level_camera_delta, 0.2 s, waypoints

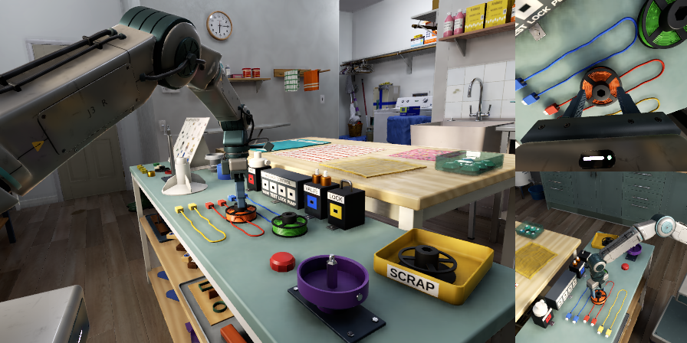R -62 246 784, 0 100 0, 12 0 -99, 58. Base. Camera 300, -1 21 98, 100 6 0

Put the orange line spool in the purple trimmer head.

R499511500500500500500
